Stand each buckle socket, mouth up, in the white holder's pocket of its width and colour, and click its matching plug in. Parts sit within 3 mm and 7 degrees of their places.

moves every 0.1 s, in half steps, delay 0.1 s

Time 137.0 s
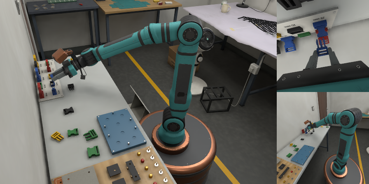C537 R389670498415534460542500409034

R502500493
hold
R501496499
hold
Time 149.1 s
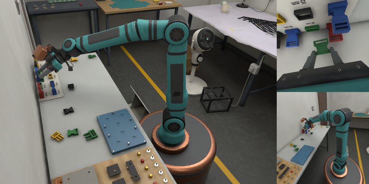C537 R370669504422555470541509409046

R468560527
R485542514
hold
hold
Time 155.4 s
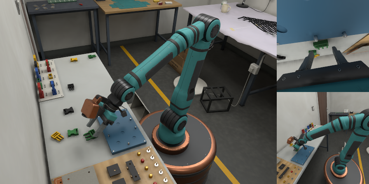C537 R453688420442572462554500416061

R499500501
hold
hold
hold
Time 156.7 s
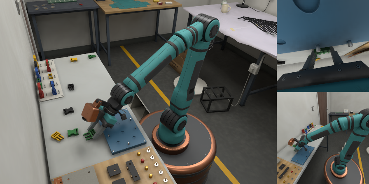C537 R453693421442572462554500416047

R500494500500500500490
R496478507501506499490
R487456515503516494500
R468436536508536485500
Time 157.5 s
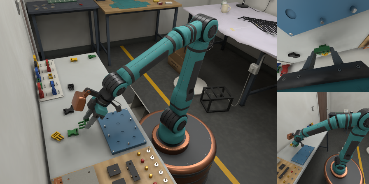C537 R446683427444580480532499405047

R409444599501602452500
R409452599494602453500
R409456599489602453500
R409462599480602456500
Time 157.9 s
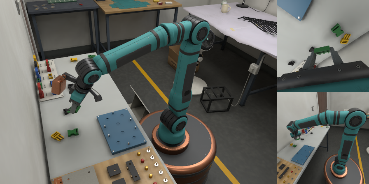C537 R430673444466594508472498404047

R408464600474602458500
R408468600467604462500
R408470600463604466500
R406474599460602472500
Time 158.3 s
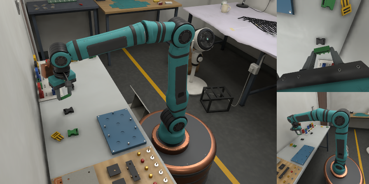C537 R415668459493600505425498434047

R408476598455602479500
R408478598454602486500
R409480599452602493500
R409484599450602500500
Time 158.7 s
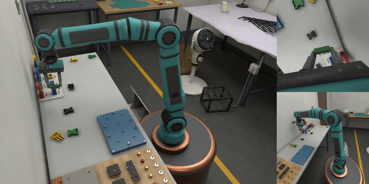C537 R400665474502598482401499485047

R409488599452602507500
R408492598453602514500
R408496598455602523500
R408504598458602528500
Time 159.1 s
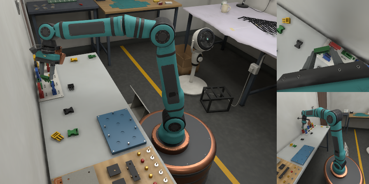C537 R385663489483590460408500540047

R412510596465600533500
R422522587471590533500
R434530573479578530500
R453536555487558524500
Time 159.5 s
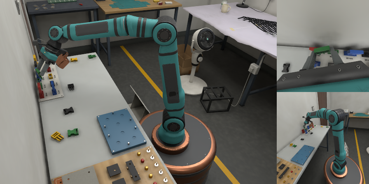C537 R371666504449577461441500580047

R471540536492538515500
R487530518497520508500
R496516507500508506500
hold
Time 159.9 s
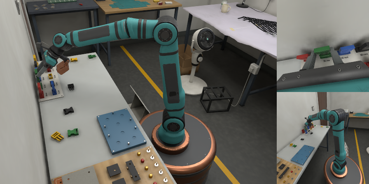C537 R365672510435570470459501591047

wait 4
R504496499
hold
hold
R504502499
R504508499499500499500
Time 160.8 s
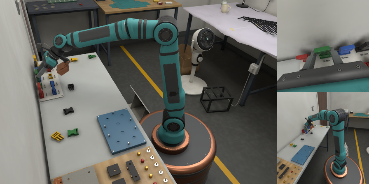C537 R365672509434569471459500591047

R504516499
R503520500
hold
R503508500
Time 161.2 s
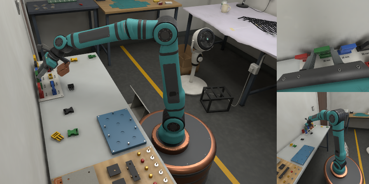C537 R366674509435570470459501591047

hold
hold
hold
R503512500
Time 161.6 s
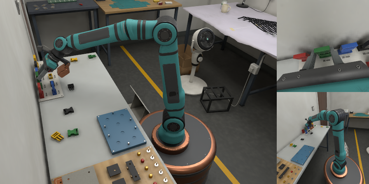C537 R366676509435570470459501591047

R503528500
R503542500
R503542500
R503530500
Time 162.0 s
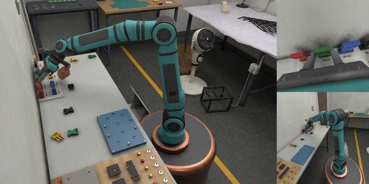C537 R365680509435570470459501591047

R503516500
R501502499500500497500
R501486499
R501484499
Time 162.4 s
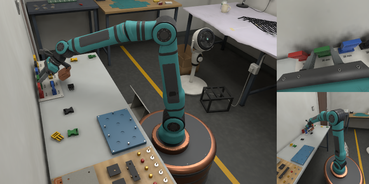C537 R366681509433568470460501591047

hold
hold
hold
hold
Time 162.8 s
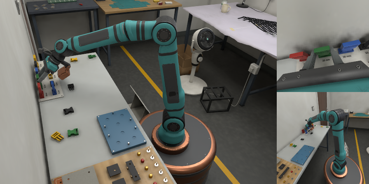C537 R365680509434569471460501591047

hold
R503502500
R503506500
R503508500
R503504500500500500512
hold
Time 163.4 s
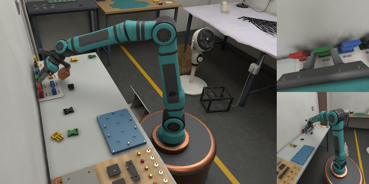C537 R366680509434569470460501591047

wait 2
R503494500
R506476500
R510452502
R517416503
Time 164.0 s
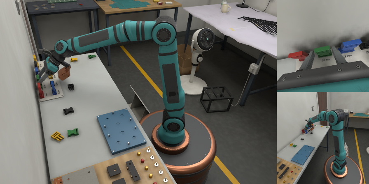C537 R366680509434569471460501591059

R527394497501500499500
R555406468503498494500
R587438432505496487500
R612476406508496485500
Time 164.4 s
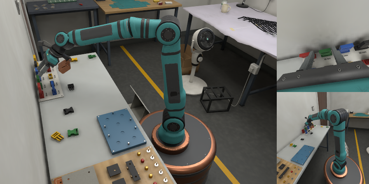C537 R369667509435570471459500591059

R622506393508496482490
R624528389509496480500
R622538388509494480500
R622546388509494480500
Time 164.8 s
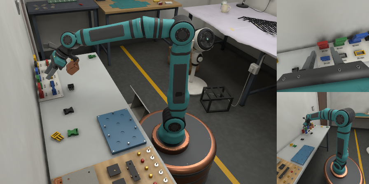C537 R387666493442577473458500591049

R621552389508494482500
R616560393509494483500
R608564399509494483500
R593564412508496485500
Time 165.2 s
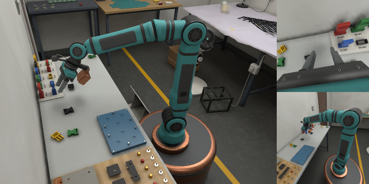C537 R405674476451583475455500589049

R577564427506496486500
R557556449
R538548467
R520530484
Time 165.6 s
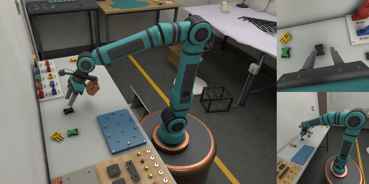C537 R418684463457588478454500589049

hold
hold
hold
hold
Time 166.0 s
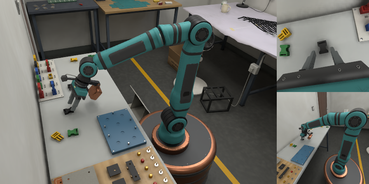C537 R421688461458588478453500588049

hold
hold
R501498501
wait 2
R501516501
R503530503
R501534501
R501524501
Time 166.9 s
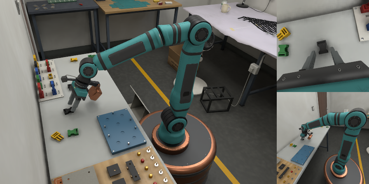C537 R421690462458588478453500588049

R503512500501500499500
R503504500501500499460
R503500500500500500460
R501498501500500500460
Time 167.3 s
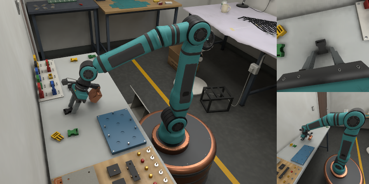C537 R421694462459588478453500588048

R501498501500500500490
R501496501500498500490
R503490506500488500490
R504482513500474500500
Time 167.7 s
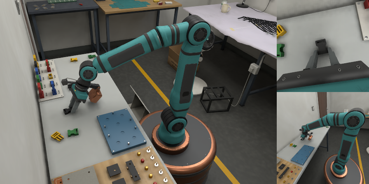C537 R421694462459588478453500588033

R504476524499452499500
R505474534499434499500
R500476544497414497500
R498476551500400497500
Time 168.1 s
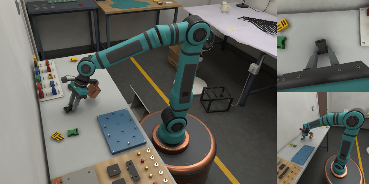C537 R421692464463589472440500580033

R494476555503388494500
R491476558509380495500
R488476560516376493500
R485478563524374494500
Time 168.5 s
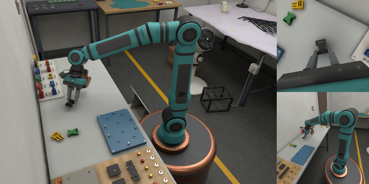C537 R420688473488590458405502530033

R483480563531374498500
R478482562537376504500
R474482560539378513500
R471482560540380520500
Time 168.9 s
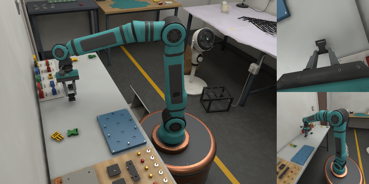C537 R417685483515595473407504464033

R467482558537380528500
R463482560534382536500
R457482560531384545500
R454482559525386553500
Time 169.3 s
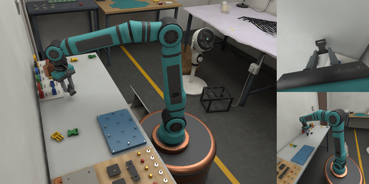C537 R411683492510599501447506415033

R449482559518390560500
R444482558509396565500
R440484553499408566500
R439486552492422565500
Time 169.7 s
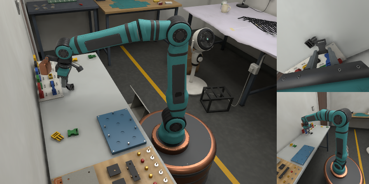C537 R403681501478597508503509400033

R438486548487436562500
R436488546484454562500
R432488545480470560500
R435490542478484556500
